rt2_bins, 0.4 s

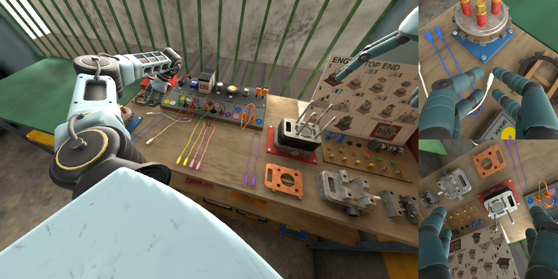R 548 -25 1177, 0 0 -100, 0 100 0, 112, tips 19 -66 131, 19 66 131, -19 66 131, -19 -66 131. L 321 637 898, -60 25 -76, 38 92 0, 11, tips 19 14 131, 19 -13 131, -19 -14 131, -19 14 131. Base. Head 43 54. Camera 108 53 1349, 43 40 -81, 68 -74 0

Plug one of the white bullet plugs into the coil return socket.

0 128 128 128 128 128 128 0 128 128 128 128 128 128 128 128 128 128 128 128 125 128 116 131 135 137 229 128 128 128 128 128 128 128 128 128 128 128 128 128 128 128 128 128
